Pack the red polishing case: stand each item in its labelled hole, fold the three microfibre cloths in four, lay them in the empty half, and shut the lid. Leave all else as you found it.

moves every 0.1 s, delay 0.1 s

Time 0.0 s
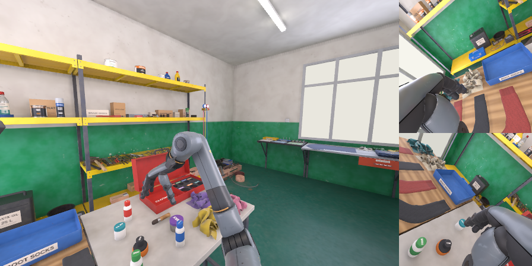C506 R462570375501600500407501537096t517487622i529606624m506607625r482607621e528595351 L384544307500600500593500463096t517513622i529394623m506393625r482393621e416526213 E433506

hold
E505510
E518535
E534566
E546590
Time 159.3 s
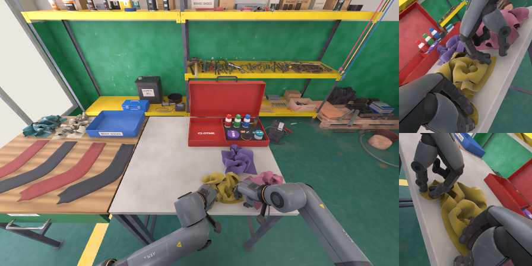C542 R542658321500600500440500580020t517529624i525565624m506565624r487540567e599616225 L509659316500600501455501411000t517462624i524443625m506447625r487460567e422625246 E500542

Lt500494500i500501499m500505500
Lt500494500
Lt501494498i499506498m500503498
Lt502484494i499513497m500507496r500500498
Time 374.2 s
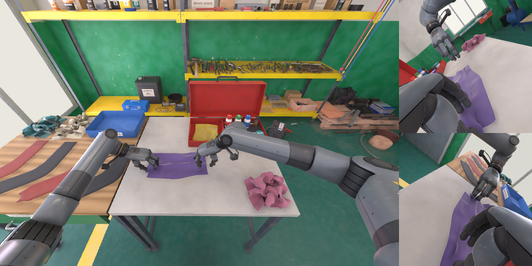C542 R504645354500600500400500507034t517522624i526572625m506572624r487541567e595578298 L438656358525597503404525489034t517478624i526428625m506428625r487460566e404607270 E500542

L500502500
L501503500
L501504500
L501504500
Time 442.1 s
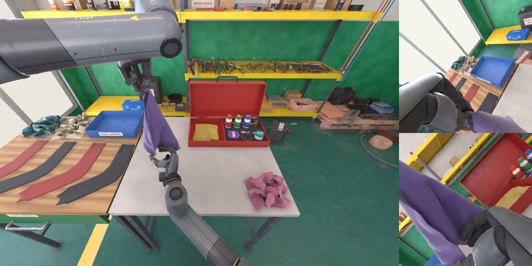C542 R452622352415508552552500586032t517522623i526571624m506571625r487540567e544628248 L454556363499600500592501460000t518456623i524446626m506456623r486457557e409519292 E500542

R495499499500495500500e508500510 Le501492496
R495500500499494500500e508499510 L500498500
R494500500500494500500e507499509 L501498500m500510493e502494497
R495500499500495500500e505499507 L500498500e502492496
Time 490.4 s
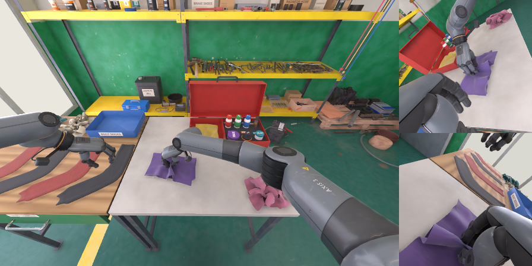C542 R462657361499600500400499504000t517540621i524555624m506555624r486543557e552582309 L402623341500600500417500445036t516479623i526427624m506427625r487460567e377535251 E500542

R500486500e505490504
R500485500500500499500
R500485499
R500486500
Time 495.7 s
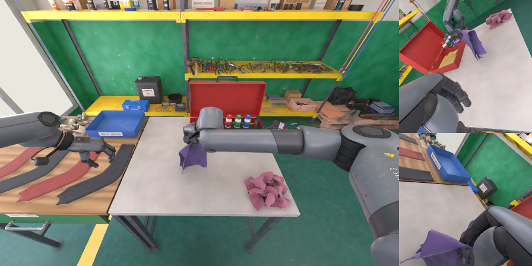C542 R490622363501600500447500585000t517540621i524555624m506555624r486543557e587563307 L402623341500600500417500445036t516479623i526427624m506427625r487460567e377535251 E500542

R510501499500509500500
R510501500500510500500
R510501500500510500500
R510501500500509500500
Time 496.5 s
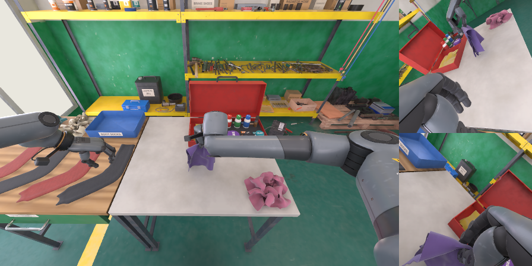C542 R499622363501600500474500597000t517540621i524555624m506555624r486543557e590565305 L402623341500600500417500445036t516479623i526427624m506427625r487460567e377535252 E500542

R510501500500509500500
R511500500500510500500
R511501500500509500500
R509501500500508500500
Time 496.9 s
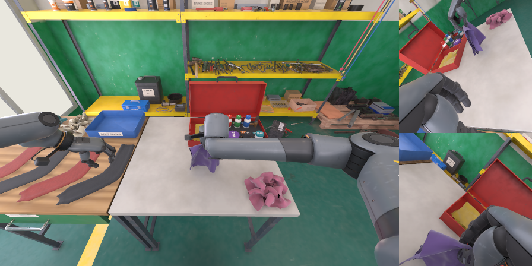C542 R504623363500600500490500599000t517540621i524555624m506555624r486543557e592566304 L402623341500600500417500445036t516479623i526427624m506427625r487460567e377535252 E500542

R508500500500507500500
R505500500500505500500e501497500
R503500500500503499500
hold
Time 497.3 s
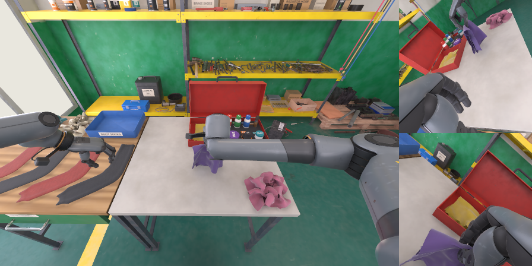C542 R506623363501600500496500600000t517540621i524555624m506555624r486543557e592565304 L402623341500600500417500445036t516479623i526427624m506427625r487460567e377535252 E500542

R500500499500501500500
hold
hold
hold
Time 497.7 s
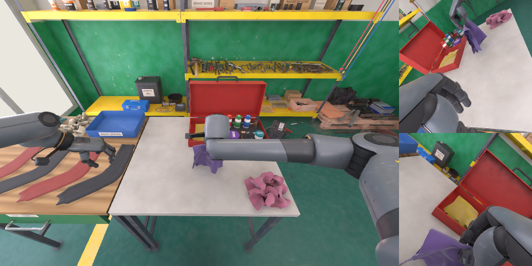C542 R506623363501600500497500600000t517540621i524555624m506555624r486543557e592565304 L402623341500600500417500445036t516479623i526427624m506427625r487460567e377535252 E500542

hold
hold
hold
hold
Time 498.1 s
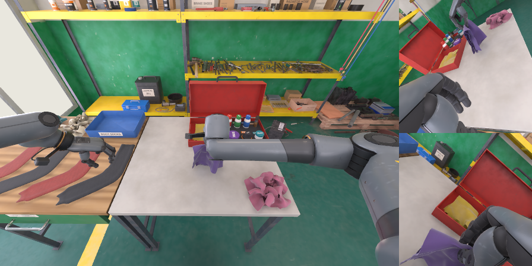C542 R506623363501600500497500600000t517540621i524555624m506555624r486543557e592565304 L402623341500600500417500445036t516479623i526427624m506427625r487460567e377535251 E500542

hold
hold
B501500500
B508500500
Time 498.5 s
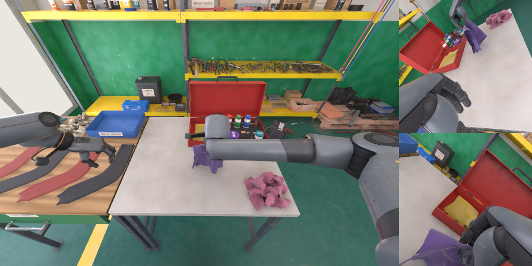C542 R506623363501600500497500600000t517540621i524555624m506555624r486543557e592565304 L402623341500600500417500445036t516479623i526427624m506427625r487460567e377535252 E500542

B522500500
B536500500
B546500500
B552500500
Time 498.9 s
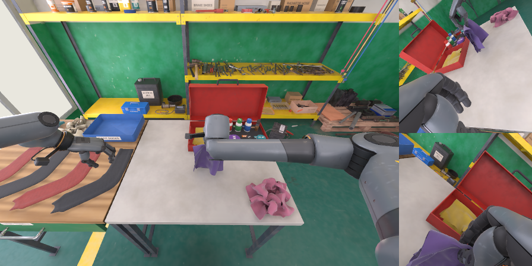C542 R506623363501600500497500600000t517540621i524555624m506555624r486543557e592565305 L402623342500600501417500444036t516479623i526427624m506427625r487460567e377535252 E500542

B551500500
B545500500
B535500500
B521500500
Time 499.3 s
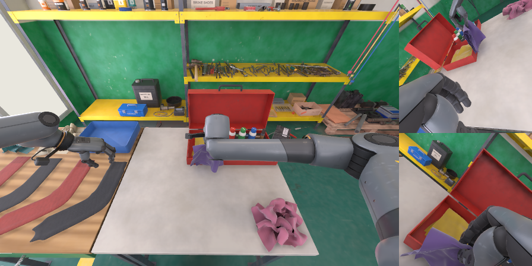C542 R507624363501600500497500600000t517540621i524555624m506555624r486543557e592565303 L402624341500600500417500445036t516479623i526427624m506427625r487460567e377535250 E500542

R500498497
hold
hold
hold
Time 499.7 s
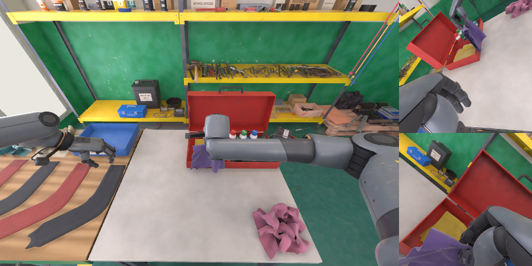C542 R506623364501600500497500600000t517540621i524555624m506555624r486543557e592565305 L402623342500600501417500445036t516479623i526427624m506427625r487460567e377535253 E500542

hold
hold
hold
hold
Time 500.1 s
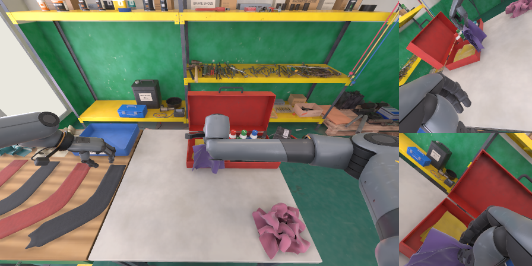C542 R507623363501600500497500600000t517540621i524555624m506555624r486543557e592565304 L402623341500600500417500445036t516479623i526427624m506427625r487460567e377535251 E500542

hold
hold
hold
hold
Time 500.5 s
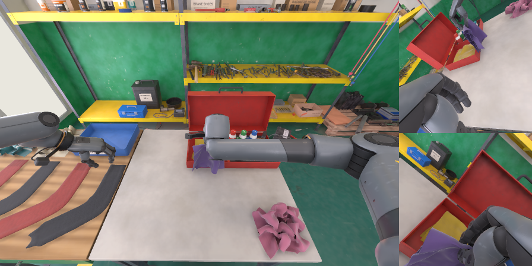C542 R507623363501600500497500600000t517540621i524555624m506555624r486543557e592565304 L402623341500600500417500445036t516479623i526427624m506427625r487460567e377535251 E500542

hold
hold
hold
hold
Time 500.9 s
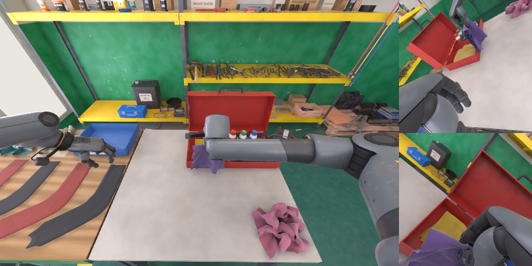C542 R507623363501600500497500600000t517540621i524555624m506555624r486543557e592565304 L402623341500600500417500445036t516479623i526427624m506427625r487460567e377535252 E500542

hold
hold
hold
hold
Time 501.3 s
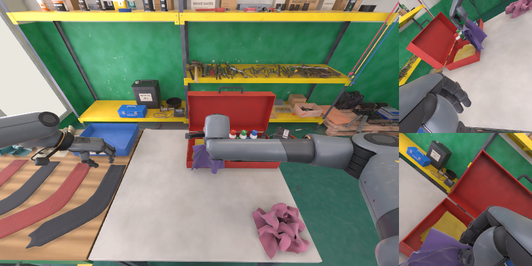C542 R507623363501600500497500600000t517540621i524555624m506555624r486543557e592565304 L402623341500600500417500445036t516479623i526427624m506427625r487460567e377535252 E500542

R500501501
R500502503
R500504506
R501506509
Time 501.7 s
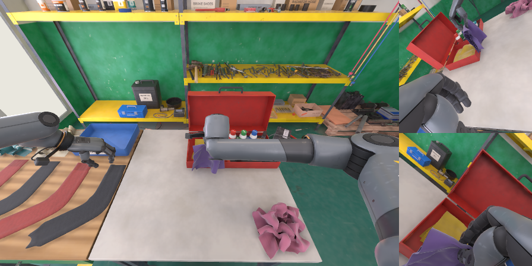C542 R506624365501600500497500600000t517540621i524555624m506555624r486543557e591566304 L402623341500600500417500445036t516479623i526427624m506427625r487460567e377535252 E500542

R501507512
R500508513
R500509513500500501500
R501509513
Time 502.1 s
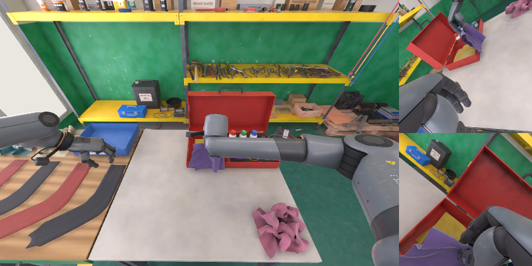C542 R506628370500600500497500600000t517540621i524555624m506555624r486543557e589568305 L402623341500600500417500445036t516479623i526427624m506427625r487460567e377535251 E500542

R501508513
R501508513500500500500
R501509512499500500500
R500510512
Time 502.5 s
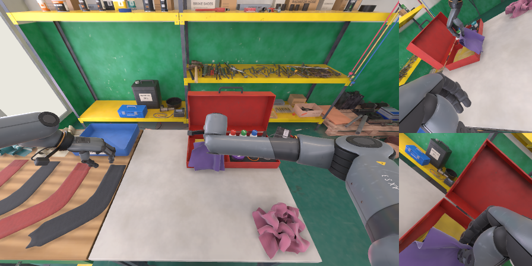C542 R506632376500600499497501600000t517540621i524555624m506555624r486543557e586570306 L402623341500600500417500445036t516479623i526427624m506427625r487460567e377535252 E500542

R500510512499500500500
R500511512498500501500
R500511512498500500500
R500510512498500500500e490500504
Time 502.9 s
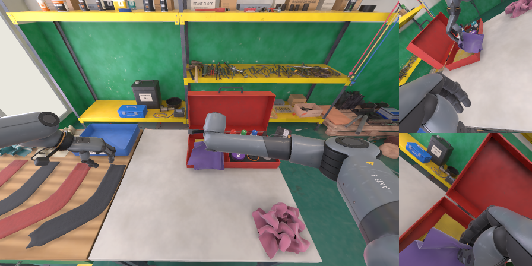C542 R506638382500600495497505600000t517540621i524555624m506555624r486543557e582572308 L402623341500600500417500445036t516479623i526427624m506427625r487460567e377535251 E500542

R500509512498500500500
R500510512498500500500
R501510512497500500500
R500509513
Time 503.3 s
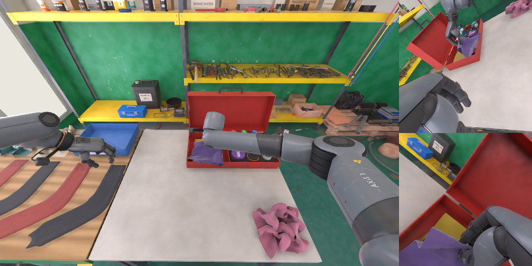C542 R506642387500600491497509600000t517540621i524555624m506555624r486543557e577572309 L402623341500600500417500445036t516479623i526427624m506427625r487460567e377535252 E500542

R500508514498500500500
R500507514497500500500
R500506513498500500500
R500506510499500500500
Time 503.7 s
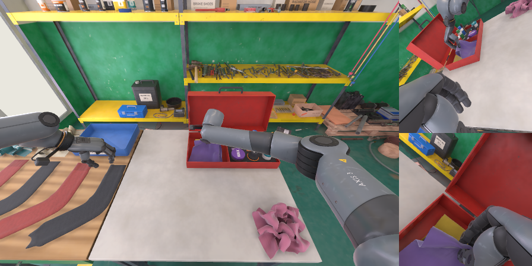C542 R506645393501599488497512599000t517540621i524555624m506555624r486543557e570574311 L402623341500600500417500445036t516479623i526427624m506427625r487460567e377535252 E500542

R500504507499500500500m500485492
R500502504
R500501502
hold
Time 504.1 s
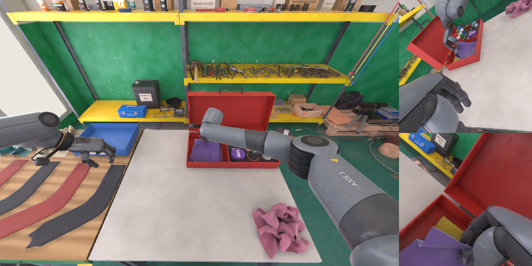C542 R506646395501599487497513599000t517540621i524555624m506555624r486543557e567574311 L402623341500600500417500445036t516479623i526427624m506427625r487460567e377535252 E500542

hold
R501501501
R501502502
R501504505
R502506508
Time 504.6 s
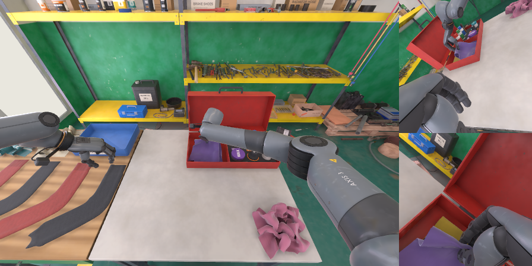C542 R506647396501599487497513599000t517540621i524555624m506555624r486543557e566575311 L402623341500600500417500445036t516479623i526427624m506427625r487460567e377535252 E500542

R502508510501501501500
R503509510502501501500
R503509509503500500500
R503507508
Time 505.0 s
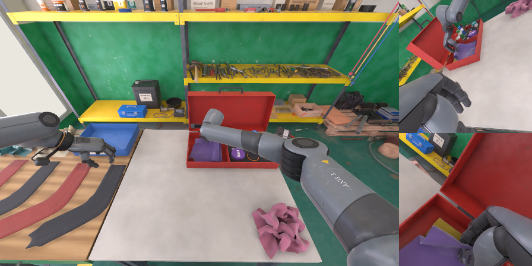C542 R507651400500599488497512599000t517540621i524555624m506555624r486543557e562577311 L402623341500600500417500445036t516479623i526427624m506427625r487460567e377535252 E500542

R501505505502500500500
R501503503502500500500
hold
R500500501
